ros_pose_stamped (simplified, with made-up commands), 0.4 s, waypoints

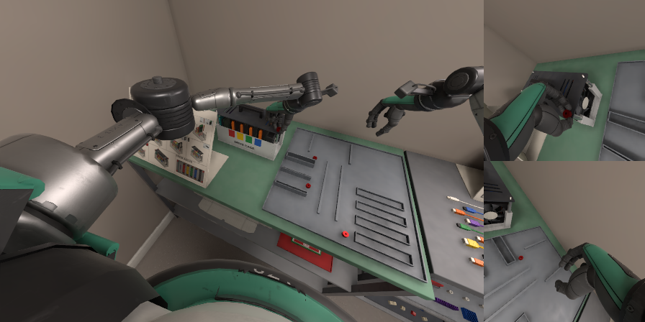R 610 -274 235, 0 -1 -100, 96 27 -1, 28, tips 15 25 124, 24 68 125, 7 68 125, -10 40 66, -21 39 60. L 595 29 183, -1 1 -100, -79 -61 0, 14, tips 15 -29 124, 24 -57 126, 7 -60 125, -10 -40 66, -21 -39 60. Base. Head 17 49. Camera 86 23 571, 61 19 -77, 28 -96 -1
right_pose: {position: {x: 0.6095, y: -0.2737, z: 0.2354}, orientation: {x: 0.605, y: 0.796, z: -0.005, w: 0.001}}
right_gripper: {position: 0.0277}
right_thumb: {thumb_x: 0.0149, thumb_y: 0.0255, thumb_z: 0.1240}
right_index: {index_x: 0.0238, index_y: 0.0680, index_z: 0.1253}
right_middle: {middle_x: 0.0066, middle_y: 0.0683, middle_z: 0.1255}
right_ring: {ring_x: -0.0098, ring_y: 0.0400, ring_z: 0.0659}
right_little: {little_x: -0.0214, little_y: 0.0388, little_z: 0.0598}
left_pose: {position: {x: 0.5948, y: 0.0288, z: 0.1825}, orientation: {x: -0.897, y: 0.442, z: 0.004, w: 0.001}}
left_gripper: {position: 0.0144}
left_thumb: {thumb_x: 0.0150, thumb_y: -0.0290, thumb_z: 0.1243}
left_index: {index_x: 0.0239, index_y: -0.0570, index_z: 0.1257}
left_middle: {middle_x: 0.0067, middle_y: -0.0598, middle_z: 0.1251}
left_ring: {ring_x: -0.0098, ring_y: -0.0401, ring_z: 0.0664}
left_little: {little_x: -0.0215, little_y: -0.0392, little_z: 0.0599}
base: {forward: 0.0000, left: 0.0000, turn_left: 0.000}
head: {pan: 0.288, tilt: 0.849}

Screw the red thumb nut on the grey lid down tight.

right_pose: {position: {x: 0.6094, y: -0.2744, z: 0.2359}, orientation: {x: 0.605, y: 0.796, z: -0.005, w: 0.002}}
right_thumb: {thumb_x: 0.0151, thumb_y: 0.0250, thumb_z: 0.1240}
right_index: {index_x: 0.0238, index_y: 0.0674, index_z: 0.1252}
right_middle: {middle_x: 0.0066, middle_y: 0.0681, middle_z: 0.1255}
right_ring: {ring_x: -0.0099, ring_y: 0.0400, ring_z: 0.0657}
right_little: {little_x: -0.0210, little_y: 0.0393, little_z: 0.0594}
left_pose: {position: {x: 0.5922, y: 0.0278, z: 0.1828}, orientation: {x: -0.603, y: 0.797, z: 0.003, w: 0.000}}
left_gripper: {position: 0.0000}
left_thumb: {thumb_x: 0.0161, thumb_y: -0.0432, thumb_z: 0.1202}
left_index: {index_x: 0.0228, index_y: -0.0512, index_z: 0.1228}
left_middle: {middle_x: 0.0055, middle_y: -0.0536, middle_z: 0.1221}
left_ring: {ring_x: -0.0098, ring_y: -0.0401, ring_z: 0.0634}
left_little: {little_x: -0.0205, little_y: -0.0392, little_z: 0.0567}
base: {forward: 0.0000, left: -0.0002, turn_left: 0.000}
head: {pan: 0.287, tilt: 0.847}
